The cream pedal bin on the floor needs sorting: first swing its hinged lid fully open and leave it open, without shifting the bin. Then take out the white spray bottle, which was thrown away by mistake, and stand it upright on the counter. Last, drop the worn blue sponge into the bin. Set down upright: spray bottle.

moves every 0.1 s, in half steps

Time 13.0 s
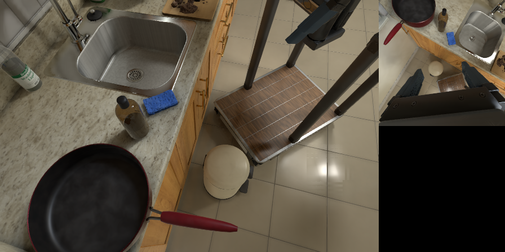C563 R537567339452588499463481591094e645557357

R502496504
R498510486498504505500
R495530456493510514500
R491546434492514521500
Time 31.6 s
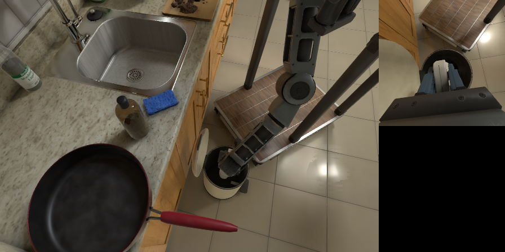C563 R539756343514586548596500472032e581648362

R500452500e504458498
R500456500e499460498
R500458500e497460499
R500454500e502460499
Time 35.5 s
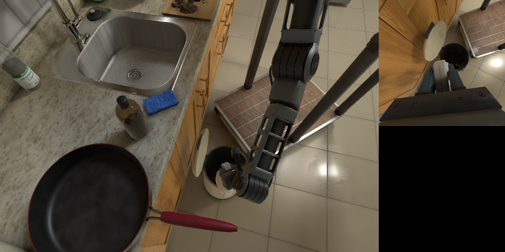C563 R527705309482587546593500537032e569616358

R524480480500474500500e517518514
R525484486500478500500e515516517
R523488492500480500500e510516517
R519488493498484501500e509516516
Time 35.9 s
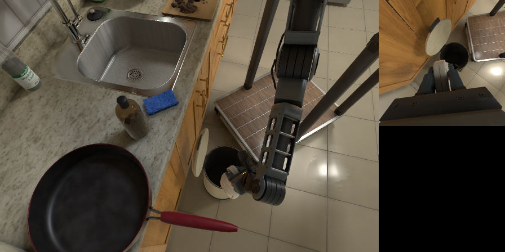C563 R532703305475587543586499551032e572620362

R515490495498488501500e508512512
R514490496500490500500e504508509
R509490500500492500500
R504492500
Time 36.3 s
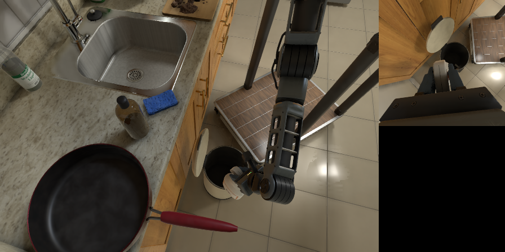C563 R535702304470587540580500560032e573622364

hold
hold
hold
R496458502500488500500
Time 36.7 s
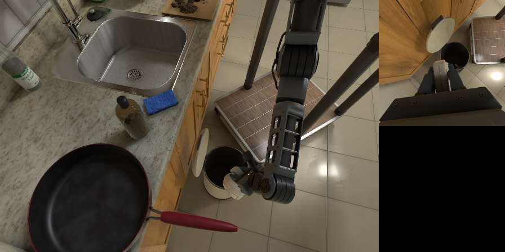C563 R535702304470587540580500560032e574622364

R490422502500476500500e533530538
R486400502498468501500e544530539
R482392504501464502500e535526537
R480388505501462502500e525520530
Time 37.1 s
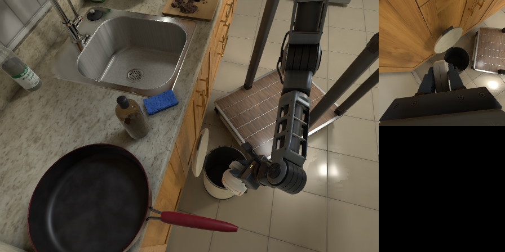C563 R532684305462587532564499577032e581629373

R482388504498464501500e522514523
R483386501498464501500e523508516
R483388501499462503500e523504507
R483388501499462503500e529496500
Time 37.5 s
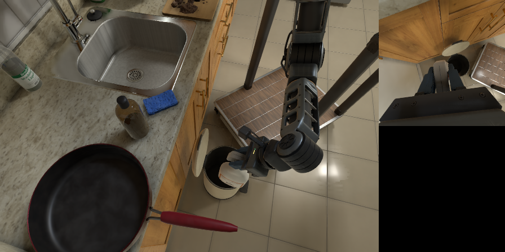C563 R528660305455587520540499592032e585631376

R483388501498462501500e533490491
R482386504498464501500e537484481
R479386507498464501500e540478473
R476386509498464501500e541468464
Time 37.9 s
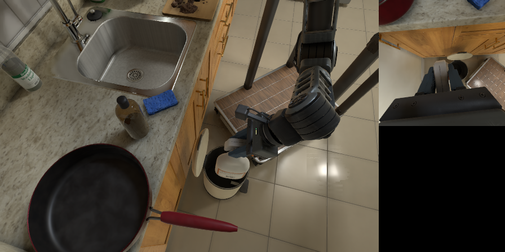C563 R524640306451587508516500599032e593627373

R471388513498466501500e539458456
R467392520498470501500e537450448
R463394524498474501500e536440439
R454398530498478501500e531426433
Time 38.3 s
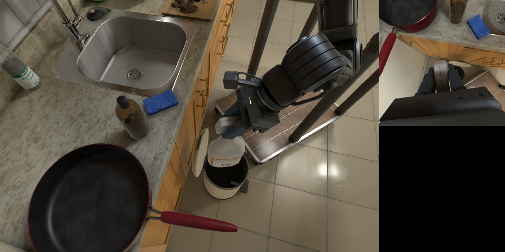C563 R517618310451587496492500600032e601616361

R449406537498480501500e506432438
R443414544498484501500e459462455
R438422551498490501500e425482466
R431430556e413488474
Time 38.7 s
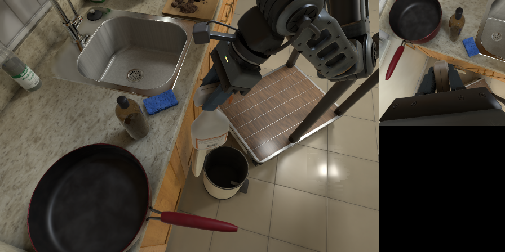C563 R503597320451587489478500598032e595607351

R428440559500502500500e407488479
R423452566500508500500
R422462569498510501500e424478484
R420468570498514501500e421482490
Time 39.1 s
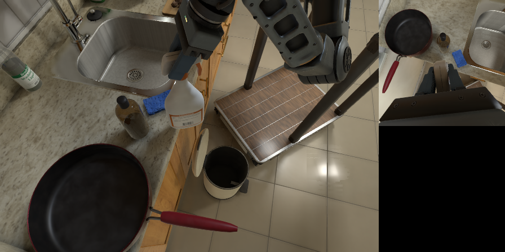C563 R486588333451587491482500598032e576603346

R417472569500516500500e420480493
R414474566500516500500
R412474563498516501500
R410478557498516501500
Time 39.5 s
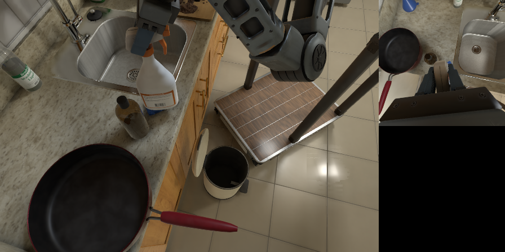C563 R469584346450587497492499600032e559597345

R406480550498516501500
R400486535500514500500e434452495
R396492519500512500500e449432484
R398500494498510501500e457430483
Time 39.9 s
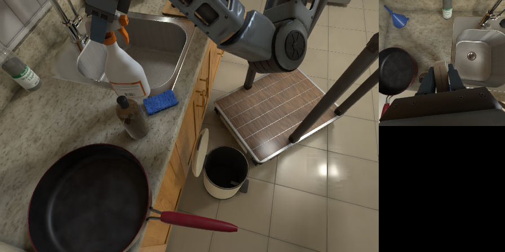C563 R447582355451587503504499600032e544586343

R404508474499508503500e454450497
R418516465499506503500
R435518468
R456520476500502500500
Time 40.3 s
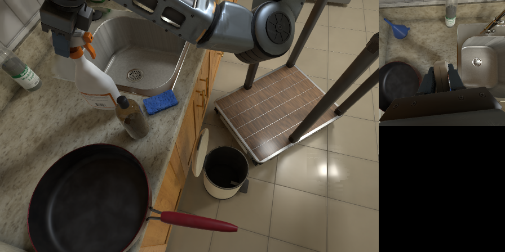C563 R425587349450587505510500600032e535578344

R474522486500502500500
R490526492
R500530496
R504530498
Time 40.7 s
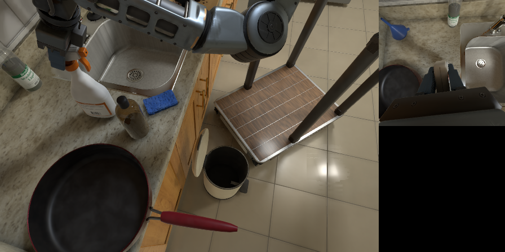C563 R421594347450587505511500599032e533580345

R503522501
R503508503
hold
R503502501
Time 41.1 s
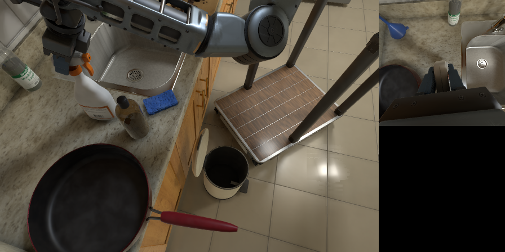C563 R421597347450586505510500599032e534582346

hold
R501506502500500500530
hold
R503506503
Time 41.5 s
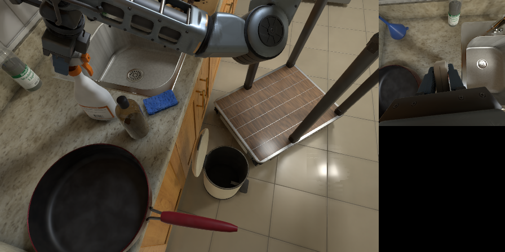C563 R421597346450586505511500599032e534582346

hold
hold
hold
hold
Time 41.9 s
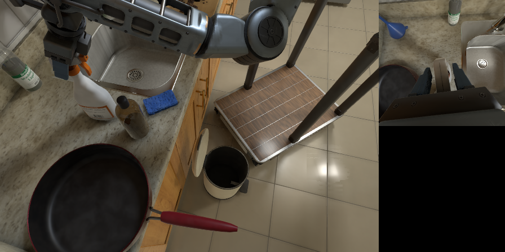C563 R421598346450586505510500599056e534583346

hold
hold
hold
hold
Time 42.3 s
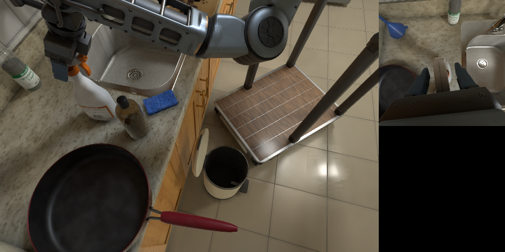C563 R421598347450586505510500599062e534583346

hold
R503496503
hold
hold
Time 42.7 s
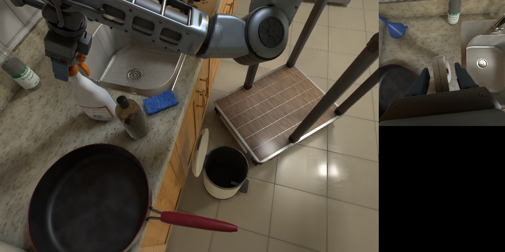C563 R421598347450586505510500599062e534583346

hold
R503492503
R518466501
R537438498
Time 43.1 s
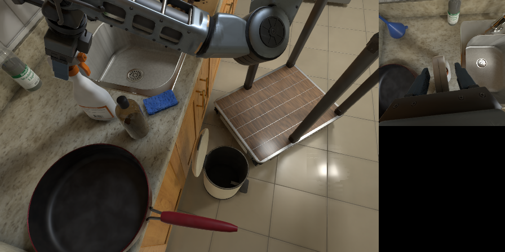C563 R423596346450587505510500599062e535582345

R557426500502496508500
R571432505501492517522e555526486
R573462510500490524500e564568506
R571492516501484530500e574594521
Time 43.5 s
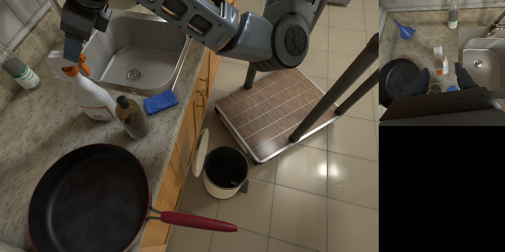C563 R435583347442582503507500600062e547587343

R577512519502478528500e584604534
R585524522500474524500
R590534523499468518500
R592540524499466512500
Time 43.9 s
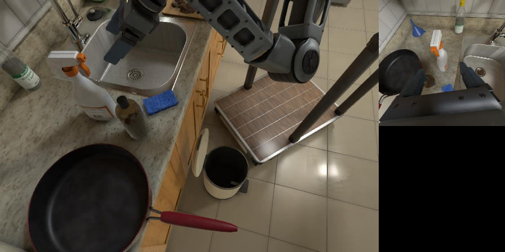C563 R452587351428568492489500599084e565610353

R591544522499464507500
R589544521498464505500
R572536518499470503500
R552524513500480500500
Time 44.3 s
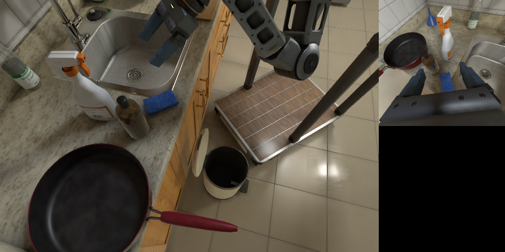C563 R473598355428563470462500592084e576627371

R528514509499490498500
hold
hold
hold
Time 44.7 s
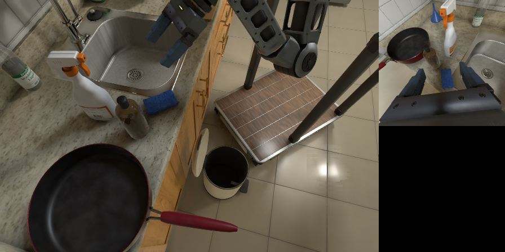C563 R476600356430564467458500591084e578630375

R501500502
R501508502e501512497
R501522502e501526497
R501536502e501538502
